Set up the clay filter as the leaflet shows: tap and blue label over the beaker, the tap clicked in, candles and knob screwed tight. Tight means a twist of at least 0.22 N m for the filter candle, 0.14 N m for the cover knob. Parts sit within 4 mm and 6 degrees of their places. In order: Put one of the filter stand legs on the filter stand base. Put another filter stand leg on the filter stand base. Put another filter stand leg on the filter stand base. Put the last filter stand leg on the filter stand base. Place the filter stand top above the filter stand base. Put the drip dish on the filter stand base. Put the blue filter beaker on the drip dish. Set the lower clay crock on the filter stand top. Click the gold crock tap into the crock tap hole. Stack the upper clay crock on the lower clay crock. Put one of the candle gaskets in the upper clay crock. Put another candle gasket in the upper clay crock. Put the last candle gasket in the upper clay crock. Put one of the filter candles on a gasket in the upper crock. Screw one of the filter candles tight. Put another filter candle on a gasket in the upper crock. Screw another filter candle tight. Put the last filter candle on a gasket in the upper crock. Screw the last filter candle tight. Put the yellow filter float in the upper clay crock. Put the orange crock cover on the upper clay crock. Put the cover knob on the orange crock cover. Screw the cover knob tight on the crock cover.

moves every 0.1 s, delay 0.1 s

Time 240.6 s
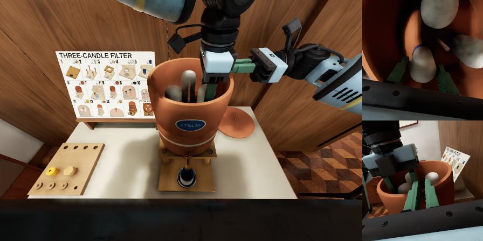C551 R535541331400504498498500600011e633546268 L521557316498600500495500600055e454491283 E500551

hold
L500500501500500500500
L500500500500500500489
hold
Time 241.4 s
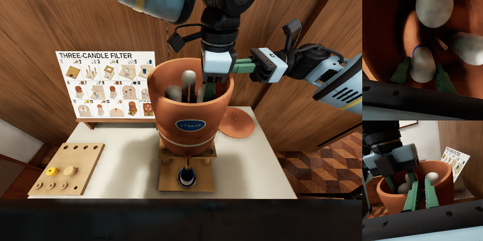C551 R535541331400504498498500600011e633546268 L521557317499600501526500597047e453493284 E500551

L501500499499554500500e495513510
L500500499499554500500
L500500499499553500500e496513509
L500500499499553500500
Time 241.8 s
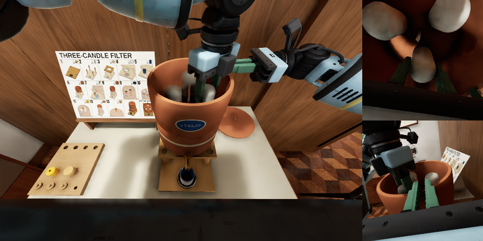C551 R535541331400504498498500600011e633546268 L521557317499600501583500555047e451497287 E500551

L500500499499554500500e499513509
L500500499499554501500
L500500499499554501500e500512507
L500500499499554501500
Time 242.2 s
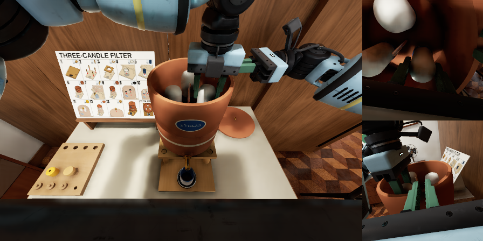C551 R535541331400504498498500600011e633546268 L522557317499600501597501477047e449502291 E500551

L500500499499553501500e499511505
L499500499499553501500
L499500499499554501500e501510505
L499500499499554500500
